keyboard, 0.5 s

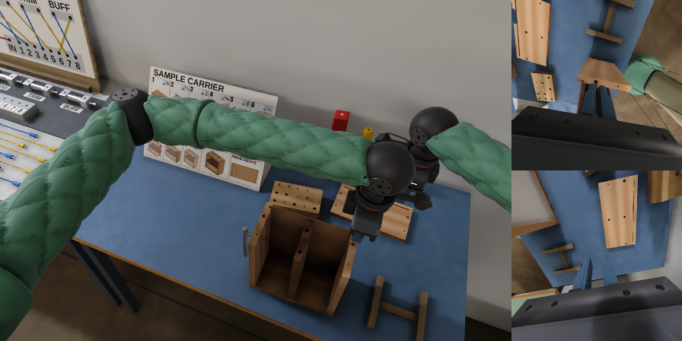R 346 700 521, 1 100 0, 38 0 92, 18. L 211 662 390, 0 100 0, -36 0 -93, 6. Base. Camera 931, 0 76 65, 100 0 0

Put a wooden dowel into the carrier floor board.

L> f16 x6
